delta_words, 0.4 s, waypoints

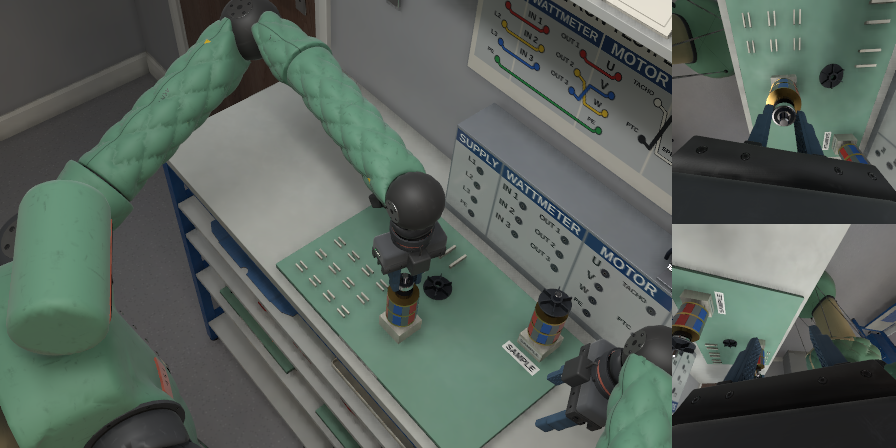R 310 1035 494, -42 89 17, -38 0 -93, 68. L 114 1080 739, 0 100 1, 93 0 37, 31. Camera 1246, 0 78 62, 100 0 0

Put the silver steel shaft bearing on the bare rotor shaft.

R right 0 L down 14 close 30
